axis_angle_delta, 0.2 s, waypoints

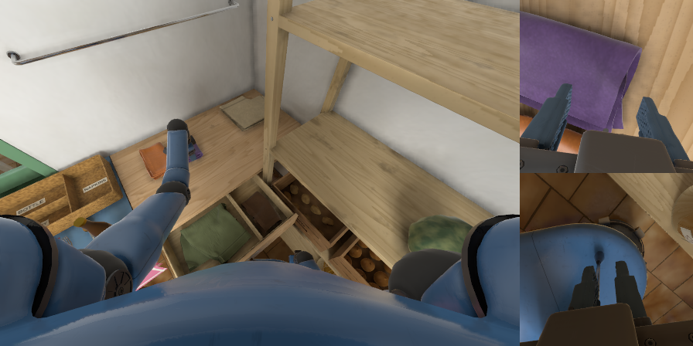R 209 -194 512, 10 0 -100, 0 -100 0, 21. L 686 370 856, 20 15 -97, -77 -58 -25, 72. Base. Head 0 58. Camera 99 0 1592, 53 0 -85, 0 -100 0

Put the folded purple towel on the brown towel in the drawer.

right position: 0.0 0.0 0.0
left position: 0.1 0.1 -0.3; rotation: -0.70 0.72 0.01 0.3
